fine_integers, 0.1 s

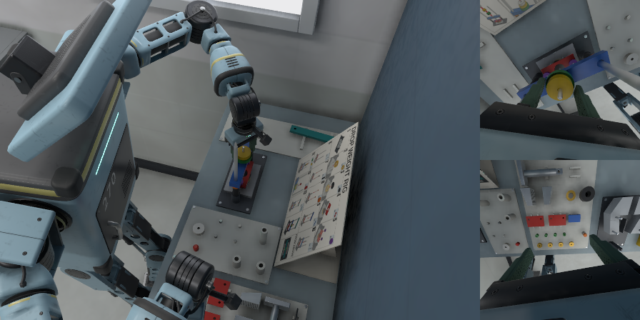R 320 -260 254, 0 0 -100, 0 -100 0, 110. L 378 254 165, 0 0 -100, -77 -64 0, 57. Base. Camera 432 -503 1182, -5 58 -81, 100 9 1
32033,-25968,25433,-31414,14,8,11000,37825,25391,16483,-28452,13284,20,5678,0,0,0

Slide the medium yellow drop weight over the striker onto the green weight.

32013,-25981,25403,-31411,21,11,11000,37775,25386,16685,-28441,13279,48,6219,-2,0,0
